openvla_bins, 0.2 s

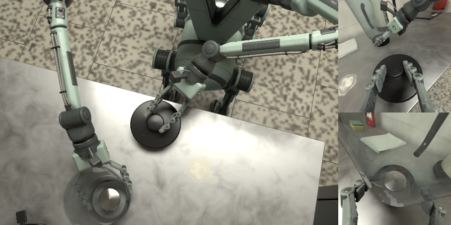R -162 235 882, 30 91 30, -94 34 -9, 101. L -33 20 916, -61 73 31, -71 -68 20, 49. Camera 1832, 0 -27 -96

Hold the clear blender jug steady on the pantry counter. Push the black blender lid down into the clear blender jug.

128 128 128 128 128 128 209 128 126 122 128 128 128 87
